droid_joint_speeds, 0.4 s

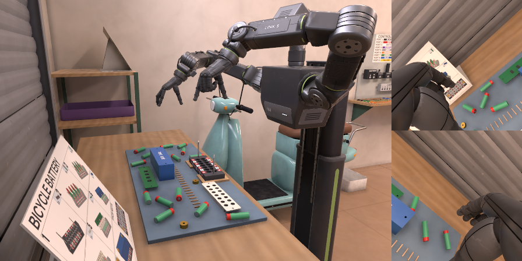R joints 124 58 -113 116 77 -68 61, 524 -222 254, 0 0 -100, 100 0 0, 81, tips 13 -10 103, 18 89 104, 3 90 105, -11 90 102, -24 88 86. L joints 145 48 -122 118 93 -69 66, 484 173 333, 0 0 -100, -100 0 0, 60, tips 13 11 103, 13 -88 104, 5 -36 63, -9 -34 57, -18 -33 52. Torso joints 716. Base. Camera 791 997 461, -29 -92 -26, -95 30 -1

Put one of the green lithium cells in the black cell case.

[0.00, 0.00, 0.00, 0.00, 0.00, 0.00, 0.00, 0.24, 0.000, 0.000, 0.000, -0.013, 0.000, 0.000, 0.005, -0.132, -0.091, 0.005, -0.143, -0.088, 0.016, -0.132, -0.027, 0.00, 0.00, 0.00, 0.00, 0.00, 0.00, 0.00, 0.26, 0.000, 0.000, 0.000, 0.000, 0.000, 0.000, 0.000, 0.000, 0.000, 0.000, 0.000, 0.000, 0.000, 0.000, 0.000, 0.000, 0.000, 0.000, 0.000]
